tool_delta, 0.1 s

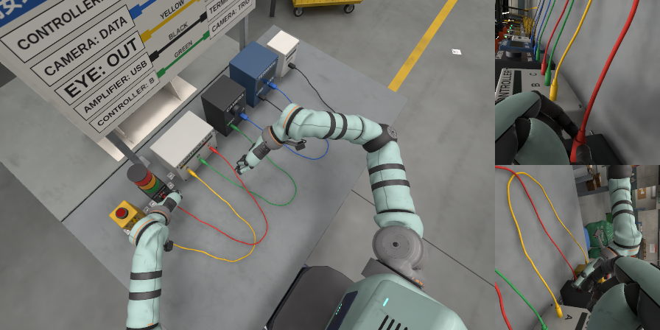R 4 659 292, -45 84 31, -57 0 -82, 35, tips 13 7 94, 13 72 94, 5 37 62. L -238 777 200, -45 82 35, -61 0 -79, 1, tips 15 -28 90, 15 -47 92, 5 -37 56. Base. Camera 821, 2 92 38, 100 -2 0

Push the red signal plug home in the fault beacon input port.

R500500500500500500501t500500500i500500500m500500500 L497501502501500500499t501489495i502511493m500500498 B500500500
